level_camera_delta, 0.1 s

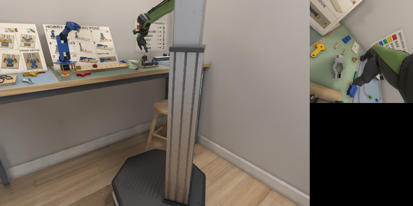R -81 79 1258, 25 93 28, -50 -13 86, 49, tips 15 2 125, 15 89 126, 6 44 75, -10 40 66. Base. Camera 990, 0 37 93, 100 0 0

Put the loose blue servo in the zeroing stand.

R541520517505522486496t500501500i500494500m500500499r500500500 B500500500
